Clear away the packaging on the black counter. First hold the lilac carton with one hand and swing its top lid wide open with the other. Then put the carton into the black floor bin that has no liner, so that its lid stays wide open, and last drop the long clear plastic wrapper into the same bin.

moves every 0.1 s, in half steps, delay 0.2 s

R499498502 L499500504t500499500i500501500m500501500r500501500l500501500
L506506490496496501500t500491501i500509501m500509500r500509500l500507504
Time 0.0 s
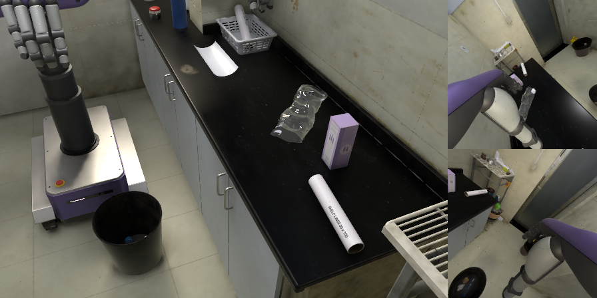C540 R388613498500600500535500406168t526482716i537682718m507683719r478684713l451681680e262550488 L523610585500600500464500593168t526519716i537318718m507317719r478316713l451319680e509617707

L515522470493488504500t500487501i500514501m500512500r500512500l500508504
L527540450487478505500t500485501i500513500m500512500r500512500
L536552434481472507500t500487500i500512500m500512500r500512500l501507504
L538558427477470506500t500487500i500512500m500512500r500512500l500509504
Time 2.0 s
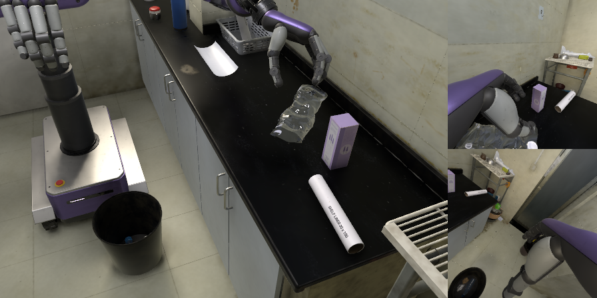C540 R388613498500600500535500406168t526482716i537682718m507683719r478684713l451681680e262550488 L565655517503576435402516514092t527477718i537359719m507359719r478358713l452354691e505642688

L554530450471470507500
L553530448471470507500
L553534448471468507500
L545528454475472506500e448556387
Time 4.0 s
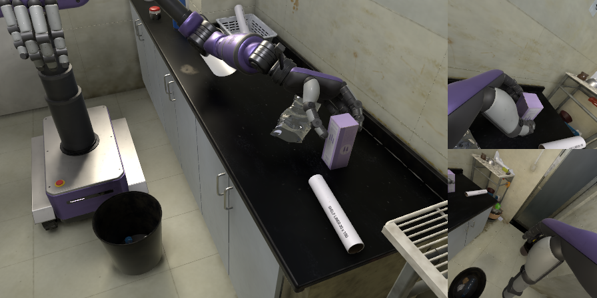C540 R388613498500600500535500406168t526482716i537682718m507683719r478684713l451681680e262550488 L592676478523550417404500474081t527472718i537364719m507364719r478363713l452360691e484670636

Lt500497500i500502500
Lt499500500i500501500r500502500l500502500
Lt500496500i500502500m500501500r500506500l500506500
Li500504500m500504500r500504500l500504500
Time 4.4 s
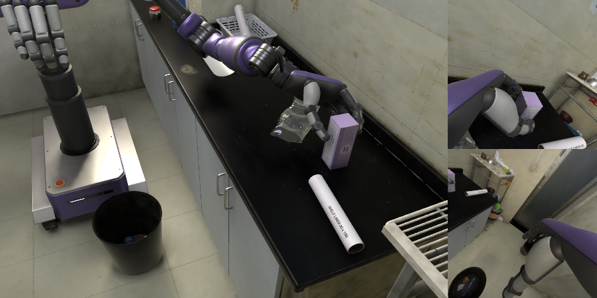C540 R388613498500600500535500406168t526482716i537682718m507683719r478684713l451681680e262550488 L593677477523550417404500473078t527470718i536366719m507365719r478365713l452361691e483670634

Lt500489500i500512500m500512500r500510500l500510500
Lt500489500i500512500m500512500r500512500l500512500
Lt500489500i500512500m500512500r500511500l500511500
Lt500502500i501500500m500505500l500505500
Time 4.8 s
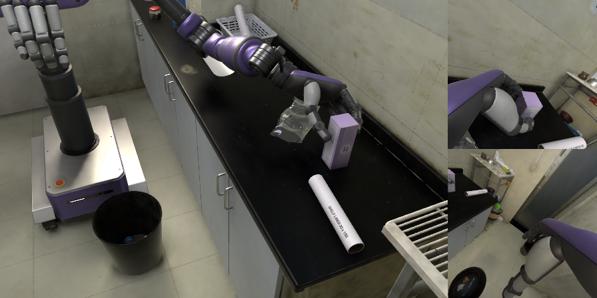C540 R388613498500600500535500406168t526482716i537682718m507683719r478684713l451681680e262550488 L593677477523550417404500473062t527462718i536375720m507373719r478374713l452370691e483670634

Lt500497499i500501500m500499500r500501500l500502500
Lt500491498i500503499m500499499r500501500
Lt500486497i500506498m500500499
Lt500488498m500502499r500502499
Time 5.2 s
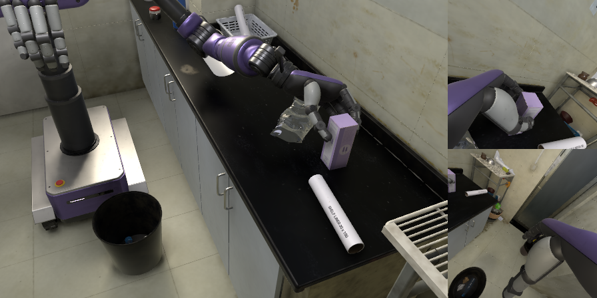C540 R388613498500600500535500406168t526482716i537682718m507683719r478684713l451681680e262550488 L593677477524550417404500473057t527462718i537378720m507378720r478380713l452378691e483670634

Lt499488498i500507499m500503499l500502500
hold
hold
Lr500501500
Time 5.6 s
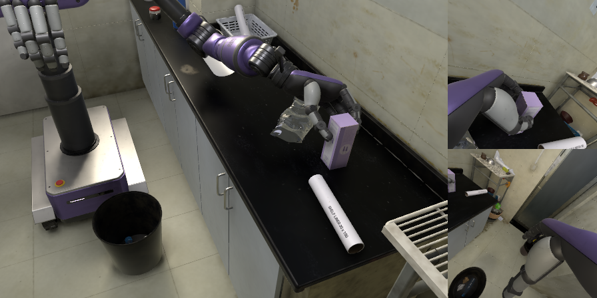C540 R388613498500600500535500406168t526482716i537682718m507683719r478684713l451681680e262550488 L593677477524550417404500473055t527459717i537378719m507378719r478379713l452379691e483670634

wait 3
L501494506
hold
L499496504
hold
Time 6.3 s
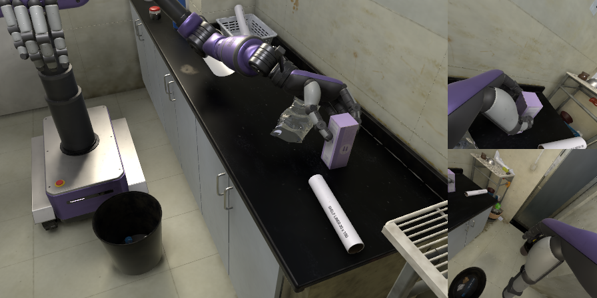C540 R388613498500600500535500406168t526482716i537682718m507683719r478684713l451681680e262550488 L593676478524550417404500473055t527460717i537378720m507378719r478379713l452380691e483670634

hold
R511500495498502492500 L499474502
R524500488497504486500 L495452503
R534502479495504481500 L472438503500506500500e512482491
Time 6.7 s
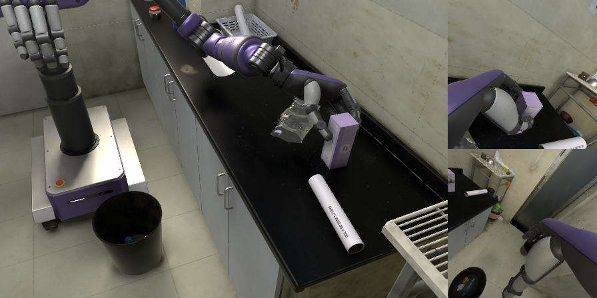C540 R388613498501600500535500406168t526481716i537682718m507683719r478684713l451681680e262550488 L593676478524550417404500473055t526460717i537378720m507378719r478379713l452380691e483670634

R543502475492506475500 L443444501500514500500e514488507
R547504474492506473500 L420458501502518500500e509498519
R549506474493506471500 L405470498500522500500e504504524
R548506470493508471500 L401478497500524500500e502504526
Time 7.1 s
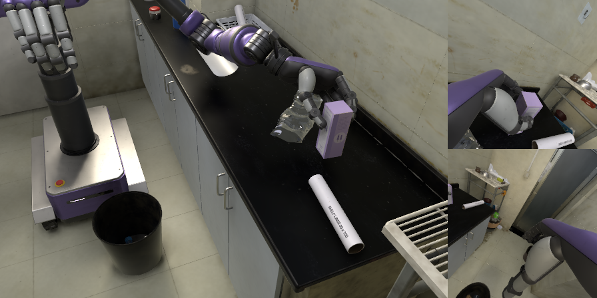C540 R399614492517598495531490405168t526481716i537682718m507683719r478684713l451681680e262555486 L582663478518550415402501479055t526460717i537378720m507378719r478379713l452380691e485669639

R547506472491508471500 L399478498500526502500e506500525
R549504474491506469500 L397478498500528502500e508498523
R549506474491506469500 L397476498500528502500e509494522
R549508472493508471500 L396476496500526502500e511492518
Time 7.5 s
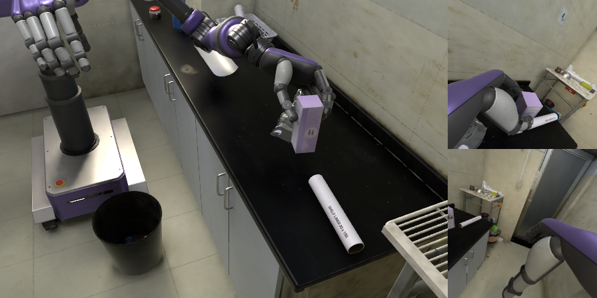C540 R410615486533594489524481405168t526481716i537682718m507683719r478684713l451681680e263560485 L563659477507550414400501492055t526460717i537378720m507378719r478379713l452380691e486671646

R549506472493508471500 L396478496500526502500t500489498r500503499e512490514
R549508474493506471500 L399478498500528502500
R549508472491506469500 L399476498500528502500
R549508472491508469500e518558500 L397476498500528502500
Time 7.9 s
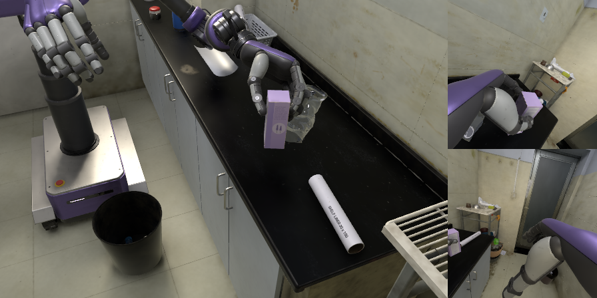C540 R422616479550585483515472405168t526481716i537682718m507683719r478684713l451681680e265568484 L540654477493550414400501508055t527460717i537378720m507378719r478379713l452380691e487670653

R549508472493508471500 L397476498500526500500
R552508475493508471500 L399476498500526500500e511486495
R551510473491508471500 L397478498500526502500e515484492
R551508473491508469500 L396476496500526502500
